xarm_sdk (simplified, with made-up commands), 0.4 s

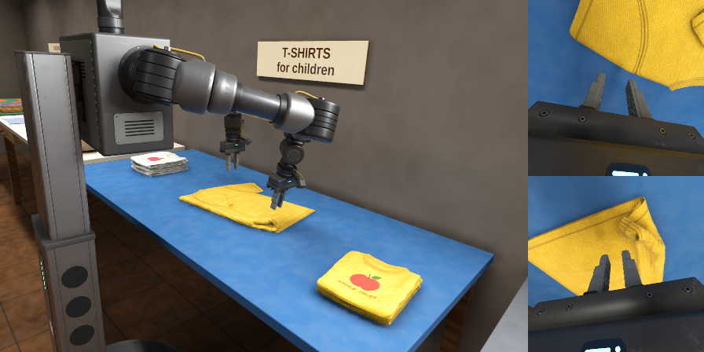R 521 -143 75, -3 23 -97, -99 -16 0, 20. L 619 286 88, 0 0 -100, -100 -9 0, 33. Base. Camera -254 -1024 544, 60 74 -30, 79 -62 5
right.set_servo_cartesian([521.3, -143.3, 74.7, -179.8, 13.7, -80.5])
right.set_gripper_position(154)
left.set_servo_cartesian([618.8, 286.0, 87.5, -179.8, 0.2, -84.6])
left.set_gripper_position(258)
base.move(0.0, 0.0, 0.0)

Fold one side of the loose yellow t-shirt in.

right.set_servo_cartesian([513.7, -156.6, 66.8, -178.8, 8.4, -66.5])
right.set_gripper_position(295)
left.set_servo_cartesian([618.6, 286.0, 87.6, -179.8, 0.2, -84.6])
left.set_gripper_position(263)
